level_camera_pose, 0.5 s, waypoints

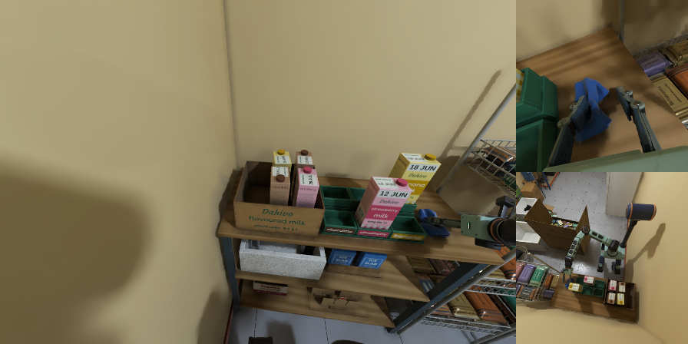R 659 522 426, 18 68 71, 97 0 -24, 60. Base. Head 4 35. Camera 552, 0 58 81, 100 0 0
R665630357518568571597500476060 B500500500 E500500

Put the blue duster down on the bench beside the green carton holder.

R665623355518568571597500476085
